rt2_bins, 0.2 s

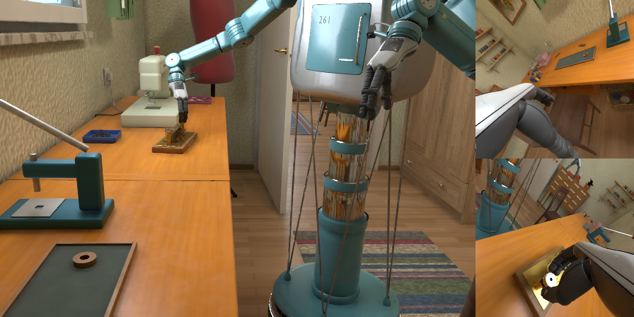R 253 -584 82, 1 1 -100, 50 87 1, 33, tips 15 23 124, 24 70 125, 7 71 125. L 406 318 269, 0 0 -100, -98 -20 0, 96, tips 15 12 123, 21 -106 124, 4 -106 125. Base. Camera 1171 758 413, -64 -71 -29, -75 66 2

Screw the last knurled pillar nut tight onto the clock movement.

0 128 128 129 128 128 153 168 128 128 128 128 128 128 128 128 128 128 128 128 128 128 128 0 128 128 128 128 128 128 128 128 128 128 128 128
